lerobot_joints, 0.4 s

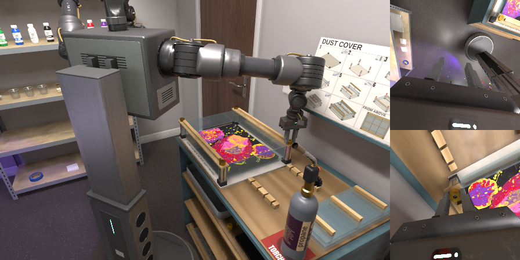R joints 74 69 -98 82 -66 -2 67, 441 -573 972, 0 1 -100, -60 80 1, 25. L joints 142 38 -130 119 -68 32 -54, 451 301 1304, 0 0 -100, -60 -80 0, 50. Torso joints 918. Base. Camera -638 -639 1588, 78 41 -48, 45 -89 -3
{"right_j1.pos": 73.5, "right_j2.pos": 68.5, "right_j3.pos": -97.6, "right_j4.pos": 81.8, "right_j5.pos": -66.4, "right_j6.pos": -2.3, "right_j7.pos": 66.6, "right_grip.pos": 23, "left_j1.pos": 141.7, "left_j2.pos": 37.9, "left_j3.pos": -129.9, "left_j4.pos": 118.8, "left_j5.pos": -67.7, "left_j6.pos": 32.0, "left_j7.pos": -53.6, "left_grip.pos": 45, "t1.pos": 917.8, "forward.pos": 0.0, "left.pos": 0.0, "turn_left.pos": 0.0}

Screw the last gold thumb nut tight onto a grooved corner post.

{"right_j1.pos": 69.7, "right_j2.pos": 68.7, "right_j3.pos": -91.8, "right_j4.pos": 81.4, "right_j5.pos": -68.3, "right_j6.pos": -3.9, "right_j7.pos": 100.8, "right_grip.pos": 36, "left_j1.pos": 141.6, "left_j2.pos": 37.8, "left_j3.pos": -129.9, "left_j4.pos": 118.7, "left_j5.pos": -67.7, "left_j6.pos": 32.0, "left_j7.pos": -53.6, "left_grip.pos": 45, "t1.pos": 917.9, "forward.pos": 0.1, "left.pos": 0.0, "turn_left.pos": 0.0}
